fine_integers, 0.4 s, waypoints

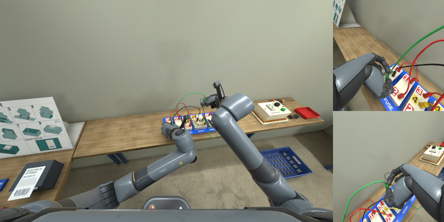R 543 -191 230, 47 55 -69, 64 -75 -16, 0, tips 17 36 108, 25 57 109, 6 45 63, -14 43 56. L 507 -37 73, 62 -34 -70, -31 -93 18, 6, tips 18 -31 108, 25 -63 109, 6 -44 74, -13 -40 66. Base. Head 0 48. Camera 129 0 623, 67 0 -74, 0 -100 0
54295,-19105,23048,-24376,-8108,-9321,0,1736,3575,10800,2480,5654,10917,560,4519,6323,-1360,4318,5586,50664,-3726,7345,26438,-3322,10331,611,1770,-3080,10768,2541,-6303,10914,560,-4379,7361,-1313,-4038,6587,0,0,0,-15,8361

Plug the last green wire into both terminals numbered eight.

54264,-19108,23012,-24379,-8107,-9324,0,2027,4859,10107,2380,4470,10155,560,4568,6278,-1358,4322,5579,50639,-3753,7382,26465,-3205,10356,0,1760,-3577,10781,2538,-5827,10935,560,-4376,7481,-1322,-4044,6698,3,0,6,-17,8363
